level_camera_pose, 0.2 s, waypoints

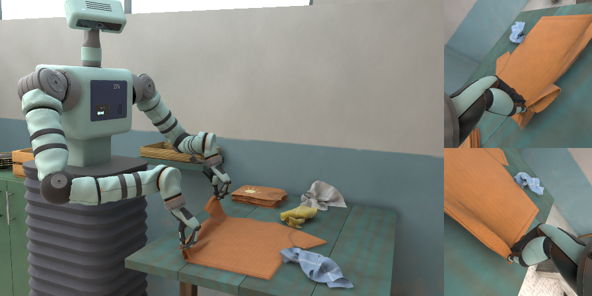R -93 478 1146, -18 98 7, 90 19 -40, 0, tips 13 30 105, 18 42 105, 4 41 104. L -2 419 1450, -17 98 8, -87 -19 45, 0, tips 11 -34 105, 18 -41 105, 3 -41 105. Base. Camera 1324, 0 16 99, 100 -3 0
R477620536482598507590519460000t500500500i500500500m500500500 L499605612483598508413481545000t500500500i500500500m500500500 B500500500

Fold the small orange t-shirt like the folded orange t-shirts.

R479619535476597510588526461000t505540475i498474485m500489493 L508602609476597510413474541000t507461475i495527483m501512492
